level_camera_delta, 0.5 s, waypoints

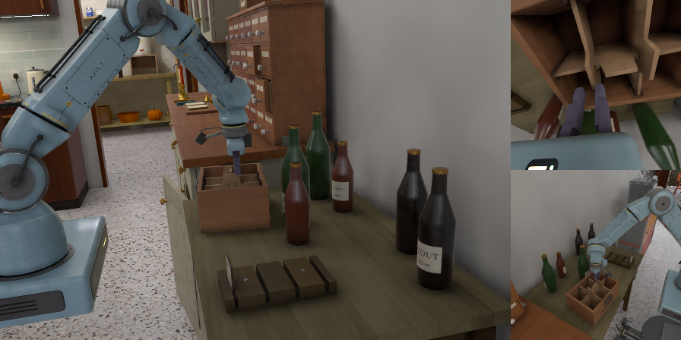R -68 320 1163, 0 100 0, -7 0 100, 16. Base. Camera 467, -2 27 96, 100 6 0

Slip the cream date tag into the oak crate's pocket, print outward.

R499489407500541500505
